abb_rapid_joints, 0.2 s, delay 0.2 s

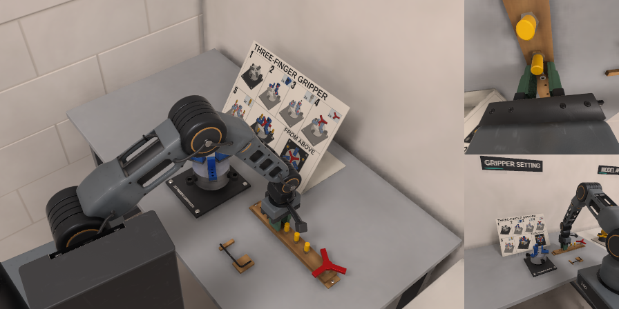R joints 93 54 92 0 34 79, 32 -493 35, 0 0 -100, -13 99 0, 22. Torso joints 564. Base. Camera -637 24 1162, 61 -34 -72, -49 -87 -1
MoveAbsJ [93.2,54.2,91.9,-0.3,33.7,79.4], vmax, fine, tool0;
g_MoveTo 22.4;
Set_torso [564.4];
Set_base [0.0,0.0,0.0];

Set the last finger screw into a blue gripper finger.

MoveAbsJ [93.1,54.3,92.0,-0.3,33.5,79.5], vmax, fine, tool0;
g_MoveTo 0.4;
